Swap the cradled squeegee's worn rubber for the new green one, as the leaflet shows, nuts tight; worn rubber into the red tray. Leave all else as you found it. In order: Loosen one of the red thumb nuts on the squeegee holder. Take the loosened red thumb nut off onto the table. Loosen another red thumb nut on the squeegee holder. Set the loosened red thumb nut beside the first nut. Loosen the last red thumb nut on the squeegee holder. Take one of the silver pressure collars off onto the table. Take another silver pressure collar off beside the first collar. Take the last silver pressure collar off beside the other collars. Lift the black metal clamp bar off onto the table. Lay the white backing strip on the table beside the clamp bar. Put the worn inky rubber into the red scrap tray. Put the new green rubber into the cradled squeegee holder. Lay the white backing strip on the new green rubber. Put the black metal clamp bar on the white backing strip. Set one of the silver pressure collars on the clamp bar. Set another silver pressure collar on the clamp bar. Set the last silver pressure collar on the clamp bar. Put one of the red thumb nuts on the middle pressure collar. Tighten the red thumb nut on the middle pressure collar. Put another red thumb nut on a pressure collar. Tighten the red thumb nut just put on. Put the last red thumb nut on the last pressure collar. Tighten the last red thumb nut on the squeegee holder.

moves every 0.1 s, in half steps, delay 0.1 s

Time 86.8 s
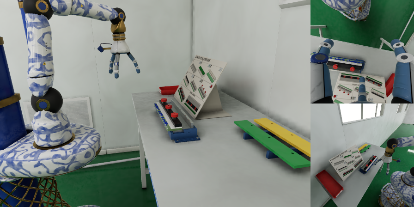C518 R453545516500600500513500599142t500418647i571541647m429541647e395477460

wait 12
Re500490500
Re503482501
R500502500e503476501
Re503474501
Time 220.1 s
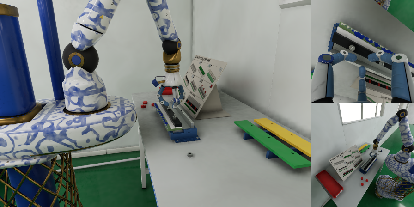C518 R511576479500600499482501598030t500477633i520511633m480511632e480448442

R483508584
R489516553
R496522525
R498516505500498500500
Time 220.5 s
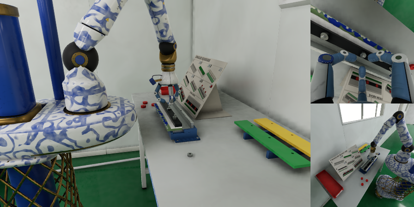C518 R508580491500600500482500598030t500477633i520511633m480511632e483452450

hold
hold
hold
hold
R500502500
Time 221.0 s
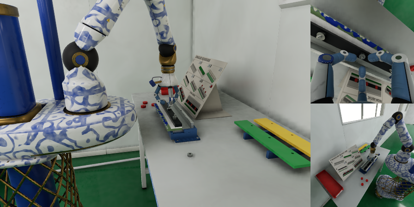C518 R508580491500600499481501598030t500477633i520511633m480511632e484452451

R500504500
R502508499
R500510500
R500510500
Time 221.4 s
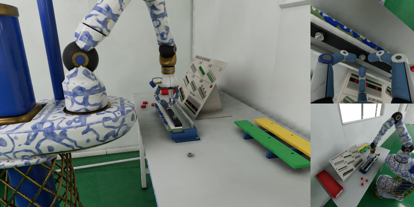C518 R508582491499600499481501598030t500477633i520511633m480511632e485453451

R500510500
R500510500
R500510500
R500510500
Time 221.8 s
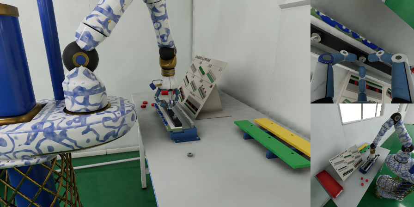C518 R508584491500600499481501598030t500477633i520511633m480511632e486454452

R500510500
R500510500
R500510500
R499512498
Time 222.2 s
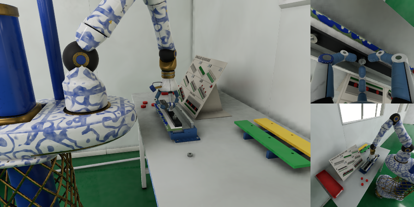C518 R508586491500600499481500598030t500477633i520511633m480511632e487455454

R499510498
R500500500
Rt500499501
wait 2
Rt500499500
hold
Rt500500501i499500500
R500498500t500505500i496498500m504498500
R500496500
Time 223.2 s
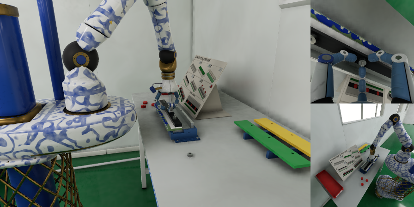C518 R508587491500600499481501598028t500478633i519511633m481511632e487455454

Rt500505500i496498500m504498500
Rt500503500i496498500m504498500
Rt500503500i496498500m504498500
Rt500504500i496497500m504498500
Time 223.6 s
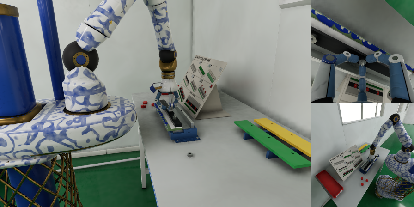C518 R508587491500600499481501598017t500483633i514508633m486509632e487455454

Rt500504500i496497500m504497500
Rt500499500i498499500m499500500
Rt500501498i497498497m503498497
Rt500504497i494497495m507496495
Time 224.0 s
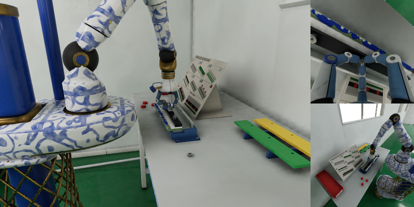C518 R508587491500600499481501598014t500484633i512507633m486508633e487455454

Rt500505497i493496495m508496495
Rt500504498i495498497m506497497
Rt500503498
R500492500
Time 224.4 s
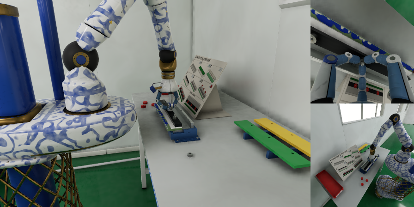C518 R508587491500600499481501598012t500486632i512507632m487508632e487455454

R500484500
R499468498m506496496
R501452497
R504454475
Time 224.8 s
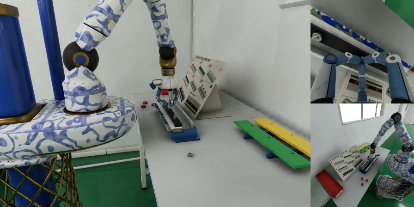C518 R508580491500600499481501598012t500486632i512507632m488507632e484452451

R511468441t500503498i494497496
R515484410t500504498i493497496m507496495
R518494394
R518498388500500500500i494497496m506496495
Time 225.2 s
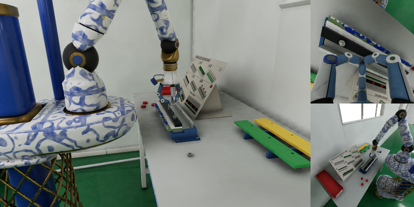C518 R511576474500600500481500598012t500486632i512507632m488507632e479447439

R520500387t500503498i494498496m506497496
R520500387i493497495m507496495
R520500387t500504497
R517500386t500505497i492496495m508495494
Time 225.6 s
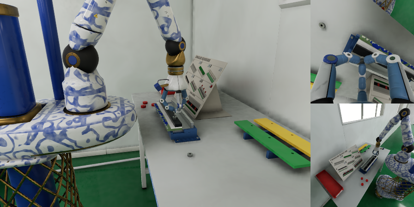C518 R516576450500600500481499598012t500486632i512506632m488507632e477446427

R517500386
R520500387
R520500387
R520506387
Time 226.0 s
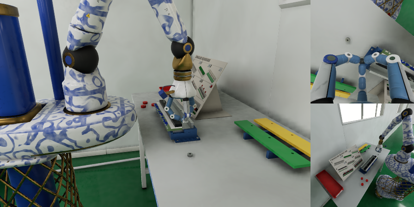C518 R520576426500600501481499598012t500486632i512506632m488507632e475446415

R519512390
R517536403
R512566419
R507586449499500498500
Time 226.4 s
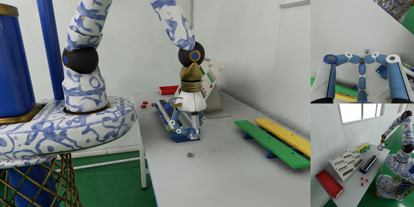C518 R523584405499600501481499598012t500486632i512506632m488507632e480453403

R505592477
R501576496
R501552502
R501526502
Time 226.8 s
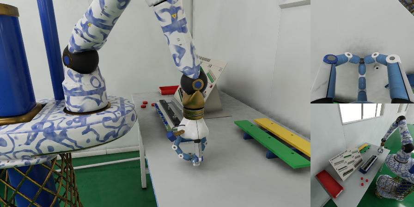C518 R524600402500600501481499598012t500486632i512506632m488507632e490463399

Ri493497495
Rt500503498i495498497m506497496
hold
hold
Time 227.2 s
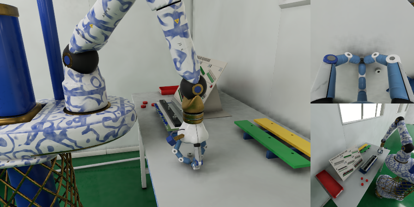C518 R524601402500600500481500598012t500486632i511506632m488507632e491464400

R500502500
R500504500
R500506500
R501508502
R498510501
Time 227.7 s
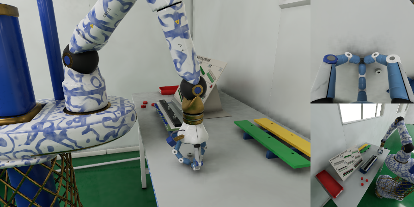C518 R524602402500600500481500598012t500486632i511506632m488507632e492465400

R500498500t500504498
hold
hold
hold
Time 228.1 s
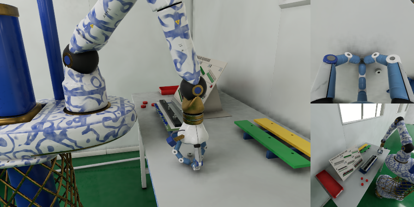C518 R524602402500600500481500598012t500486632i511507632m488507632e492464400

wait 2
R498500501500502500500t500502498i497498498m504498497
R500500500500506500500t500501500i499500500m501500500
R500500500500506500500t500499500i501500500m499500500
R500500500500506500500t500498500i502501500m498501500
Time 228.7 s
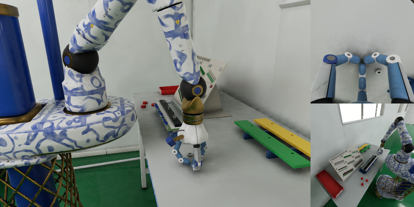C518 R524602402500600500484500599012t500486632i512507632m488507632e492464400

R500498500500506500500t500497500m497501500
R500496500t500495500i505503500m496503500
R500486500500504500500t500493500i507504500m494504500
R500472500500504500500
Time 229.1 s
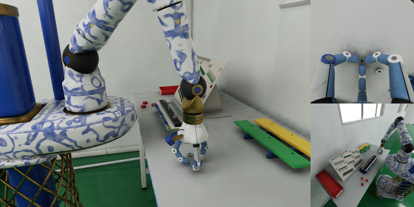C518 R524600402500600500487500599023t500480632i516509632m483510632e491463401

R500446500500510500500
R500424506501518502500
R496412525501528502500t500499501
R491414548501534502500
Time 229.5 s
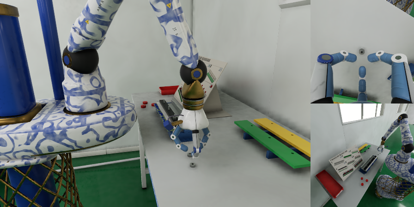C518 R523586404500600500500500600030t500477632i520511632m480512632e481454404

R488436574500540500500
R484462594501544502500
R484482605501546502500
R483494608503548501500
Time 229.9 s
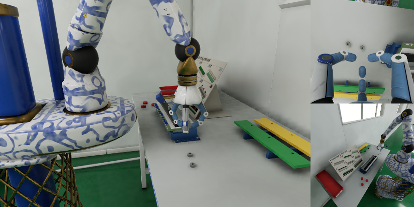C518 R520576423500600499531500595030t500476633i520511632m480512632e476446418

R481500610503548501500
R483500610501546502500
R483500610501542502500
R483500608502538499500
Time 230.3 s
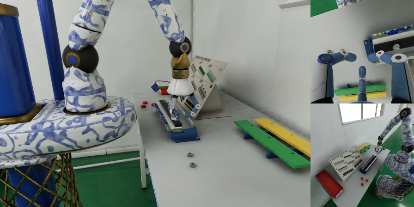C518 R517576446500600499561501579030t500476633i520511632m480512632e476445432

R484504599502532499500
R485508586503526501500
R491516554501516502500
R497522522500510500500
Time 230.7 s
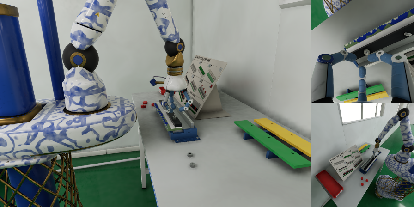C518 R514578463499600499575501566030t500476633i520511632m480512632e477446442

R498516505502504499500
hold
hold
hold
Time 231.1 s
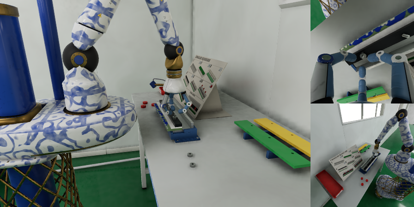C518 R513580464500600500576500565030t500476633i520511632m480512632e479447443

hold
R500502500
R501504502
R501508502
R500510500
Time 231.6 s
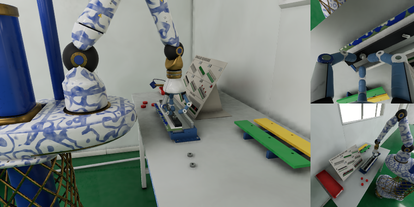C518 R514581464500600500576500565030t500476633i520511632m480512632e480448444

R500510500
R500510500
R498510501
R498510501
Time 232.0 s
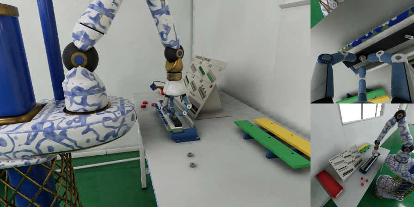C518 R513583464500600500576500565030t500476633i520511632m480512632e481449444

R500512500
R500512500
R500510500
R500510500
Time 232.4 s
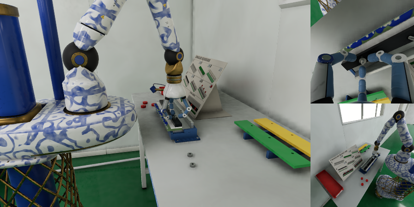C518 R513586464500600500576500565030t500476633i520511632m480512632e483450445

R500510500
R500510500
R500508500
R500498500i501501501m499500501
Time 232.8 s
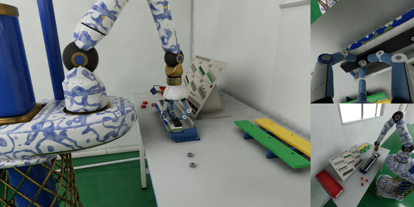C518 R513587464500600500576500565030t500476633i520511631m480511631e485451446

Ri501501502
hold
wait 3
R500498500t500505499i496498500m504498500
hold
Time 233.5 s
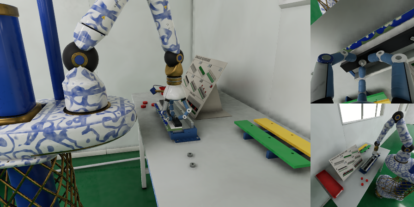C518 R513587464500600500576500565029t500477633i520511633m480511632e484451446

R500498500t500505500i496497500m504498500
Rt500503500i496497500m504498500
Rt500503500i496497500m504498500
Rt500503500i495498500m504498500
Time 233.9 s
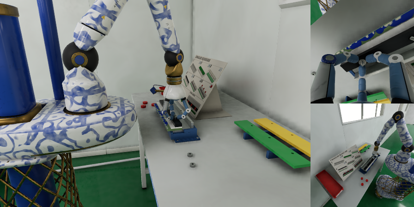C518 R513587464500600500576500565018t500483632i514508633m485509632e484451446

Rt500504500i495498500m504498500
Rt500504500i500500499m499500500
Rt500500499i498499499m502499499
Rt500502498i494497496m506497496
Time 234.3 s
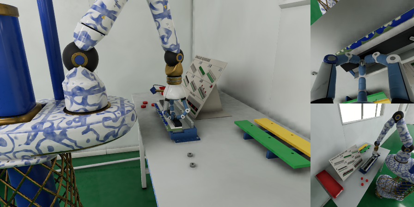C518 R513587464500600500576500565015t500486633i513508633m486508633e484451446

Rt500504497i491495494m509495494
Rt500505496i490495493m510495493
R497498499i491495494m509495494
R499490498t500505497
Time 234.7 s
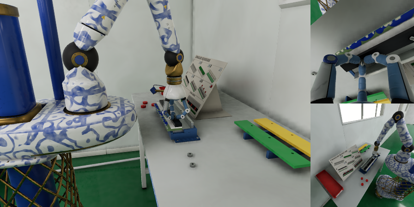C518 R513587464500600500576500565012t500486631i512507632m487507632e484451446

R500478500
R500462500t500503498i492496495m508496495
R500452494i494497496m506497496
R505458465t500503498
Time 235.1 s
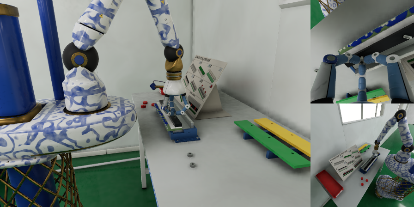C518 R513580464500600500576500565012t500486632i512506632m487507632e478447443

R510472431i493497496m507496496
R513486404i494498496m506497496
R515496391
R515498387m507497496
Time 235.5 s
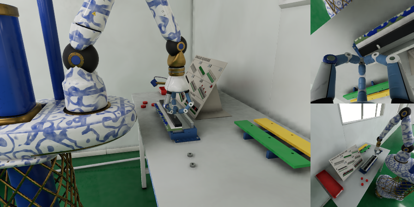C518 R516576446500600501576500565012t500486632i512506632m487507632e475444433

R515500387t500504498i493497496m508496495
R513500385t500505497i492496495m509496494
R513500385
R515498387
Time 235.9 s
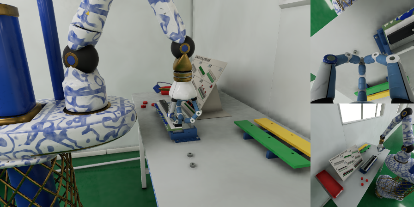C518 R519576422500600501576499565012t500486632i512506632m487507632e475445421

R515500387
R515508387
R513518392
R512546407497500499500
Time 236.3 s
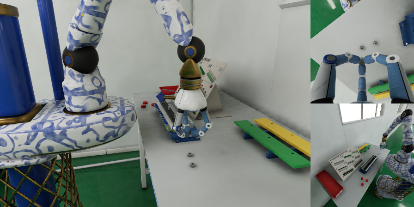C518 R522578398499600501576500565012t500486632i512506632m487507632e477449409

R509572429
R504588458
R502590482
R501570497
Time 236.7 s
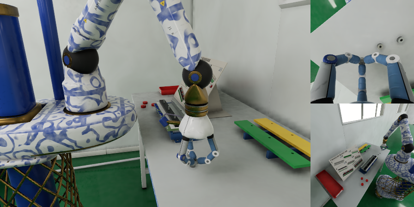C518 R523595387500600501576500565012t500486632i512506632m487507632e487461399

R501544502
R499520503
Rt500503498i494498497m507497496
hold
